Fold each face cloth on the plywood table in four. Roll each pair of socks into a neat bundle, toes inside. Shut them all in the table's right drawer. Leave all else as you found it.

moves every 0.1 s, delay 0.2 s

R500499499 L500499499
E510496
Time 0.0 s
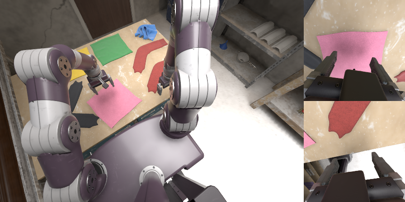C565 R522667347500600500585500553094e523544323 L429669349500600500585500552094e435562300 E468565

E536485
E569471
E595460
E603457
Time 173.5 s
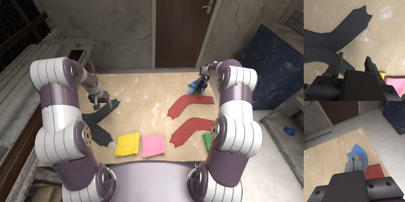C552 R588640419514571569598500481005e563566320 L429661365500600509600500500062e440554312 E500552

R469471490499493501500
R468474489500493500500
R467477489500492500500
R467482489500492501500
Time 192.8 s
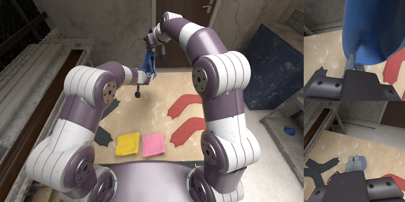C552 R497587405465571562587500549003e535544302 L488630398510569572593519468007e466552301 E500552

R505513498 L481494502499511513500
R505514498499499499500 L481493502500511513500
R505515497 L481492503500511513500
R505515498499500499500e501501503 L482492503499511513500e494497502
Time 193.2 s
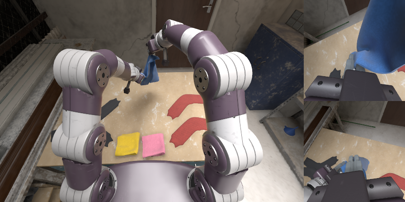C552 R499593404465571561587500549003e536544301 L480629398509573568581534453007e463544305 E500552

R505516498 L483493503499511513500
R505518498 L483495501499512514500
R505516498499500500500 L483493502499512513500
R505518498 L485495502499511513500
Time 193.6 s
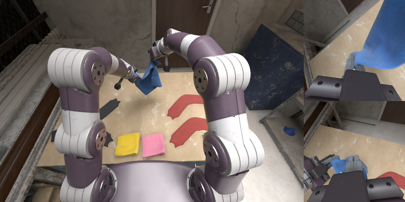C552 R501601404466573560587500550003e537546302 L472628399506575566565547440007e460544306 E500552

R506520498499500499500 L485496502499511513500
R507522498499500499500 L485496503499511513500
R507525497498500499500 L486496503499510513500
R507525497498500498500 L487497503498510513500
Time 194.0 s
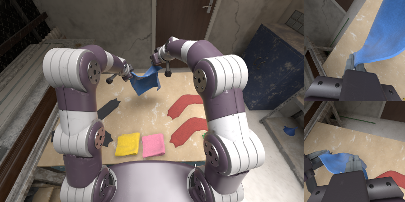C552 R504610404467574559587500549003e537547304 L465627401502577563544556430007e458544306 E500552

R507527497498500498500 L488497503498510513500
R506523498 L491497502499508510500
R504517498499500500500 L494498501499505507500
R503508498 L497498500500503504500
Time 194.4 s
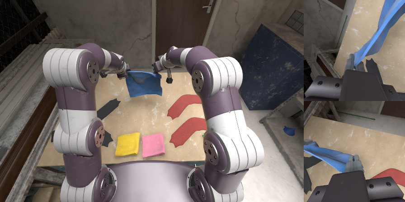C552 R506622403468576556587500549003e537550306 L460626402497579561521561423007e457545307 E500552

hold
R501499498500500499500
L500499499
hold
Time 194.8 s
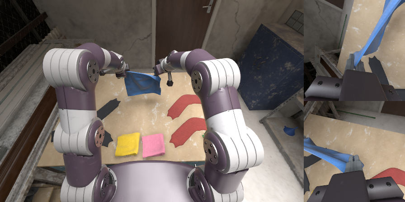C552 R507625403468576556587500549003e538552308 L459625403495579561516561423007e456545307 E500552

hold
hold
hold
hold
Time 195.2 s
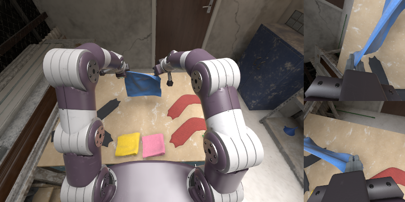C552 R507626403469577556587500549003e537552308 L459625403495579561516561423007e456545307 E500552

hold
hold
hold
hold
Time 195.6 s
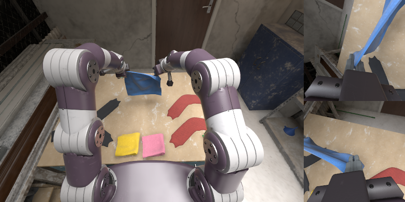C552 R507625403469577556587500549003e537552308 L459625403495579561516561423007e456545307 E500552

hold
hold
hold
hold
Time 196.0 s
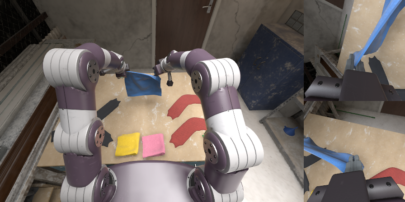C552 R507625403469577556587500549003e537552308 L459625403495579561516561423007e456545307 E500552

hold
hold
hold
hold
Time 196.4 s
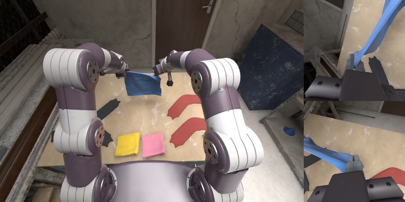C552 R507625403469577556587500549003e537552308 L459625403495579561516561423007e456545307 E500552

hold
hold
hold
hold
hold
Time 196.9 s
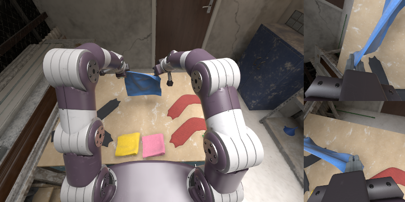C552 R507626403469577556587500549003e537552308 L459625403495579561516561423007e456545307 E500552

hold
hold
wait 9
R500505497499500499500 L500503497499501500500
R500512495497500499500 L500508494497501500500
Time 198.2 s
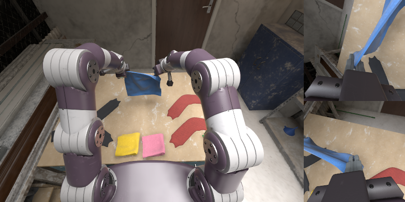C552 R507626403469577556587500549003e537552308 L459625403495579561516561423007e456545307 E500552

R500519493496500498500 L500514491496501500500
R501523491495499497500 L500519489495502500500
R501525488494499496500 L500520487494502500500
R500524487494500496500 L500520485494502500500
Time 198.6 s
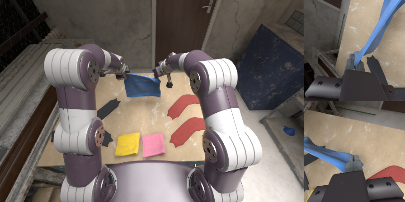C552 R507631401470579553587500549003e537553309 L459629401496581559515558420007e456546308 E500552

R500523485494500496500 L500521483494502500500
R501522484494500496500 L500521482493502500500
R502521483494500496500 L500521480493502500500
R501521482493500496500 L500521479493502500500
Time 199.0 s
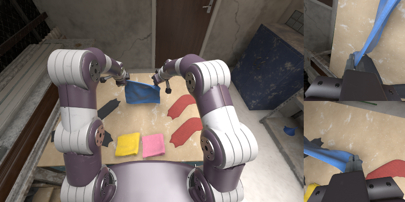C552 R507642396474585545587500550003e535556311 L459639395497586551512551415007e456547310 E500552

R501521481493500496500 L501520479493502500500
R501520481494500496500 L501520479493502500500
R501519481494500496500 L500520479493501500500
R501519482494500496500 L500521478493501500500
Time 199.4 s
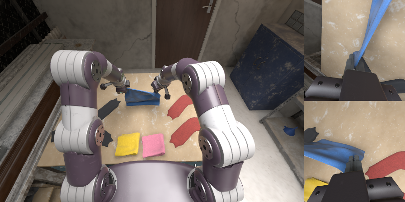C552 R507651389479591537587500549003e533558313 L459648387499591542509542410007e456549312 E500552

R501518482494500496500 L500520479493502500500
R501518481494499496500 L500520479493502500500
R501518481494499496500 L500520478493501500500
R501517482494500496500 L501520478493501500500
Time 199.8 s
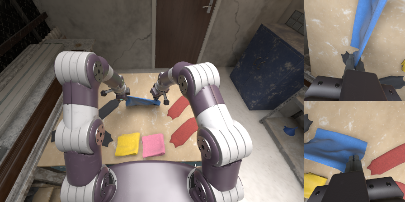C552 R507660381484595528587500549003e531560314 L458658378499594533507533406007e456551314 E500552

R501516482495500497500 L501519478493502500500
R501516481495500497500 L501518478493502500500
R501515481494500496500 L500517479493502500500
R501514480494500496500 L500516479493501500500
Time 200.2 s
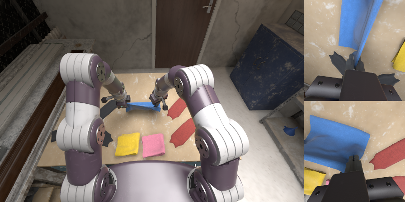C552 R507668374489597520587500549003e529562315 L459667369500597523505523403007e456553317 E500552

R500512479495499497500 L500515478494501500500
R500511477495499497500 L501513477494502500500
R501510476495500497500 L501512477494502500500
R501510477495500497500 L500512477494501500500
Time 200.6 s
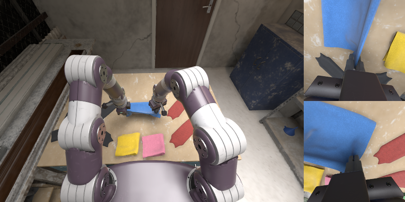C552 R507674365493599512587500549003e526564315 L458675361500599514503514401007e456556319 E500552

R501510480494500497500 L500511480494501500500
R501511484494500497500 L500511483494501500500
R501511490496500497500 L501511488495501500500
R500512495 L501511491
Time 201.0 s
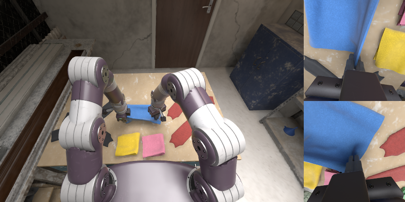C552 R507679356498600504587500549003e524566315 L458680352500600505501505400007e457559321 E500552

R500512497 L500511493
R501512498 L500510495
R501510499 L500507497
R501508499 L500505498
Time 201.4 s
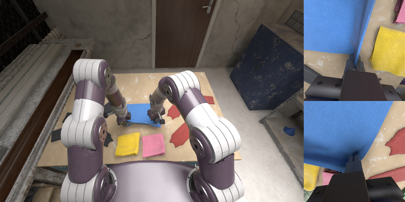C552 R507685353500600500587500549003e522569317 L459686347500600500500500400007e457563324 E500552

hold
hold
hold
hold
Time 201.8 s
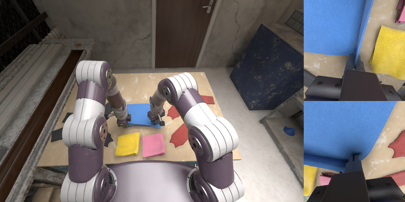C552 R507688353500600500587500549003e522572318 L459688347500600500500500400007e457565325 E500552

hold
R501500499500500500540 L500499499500500500540
R501500499500500500540 L500499499500500500540
R501499499500500500540 L500499499500500500540
R500499499500500500513 L501499500500500500513
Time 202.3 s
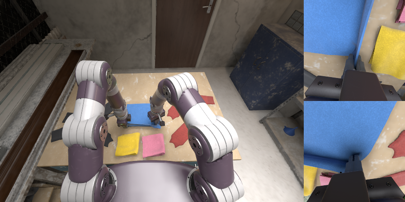C552 R507689353500600500587500549017e522572318 L458688347500600500500500400024e457565325 E500552

hold
hold
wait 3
R501494500500497500521 L499494498500500500514
R501488501500493500500 L497487497
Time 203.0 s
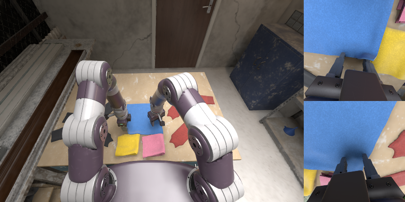C552 R507689353500600500587500549045e522572318 L459688347500600500500500400052e457565325 E500552

R501483502500489500500 L496481497
R502480502500487500500 L495478497
R502483503500486500500 L496481498
R501489504500485500500 L498488499
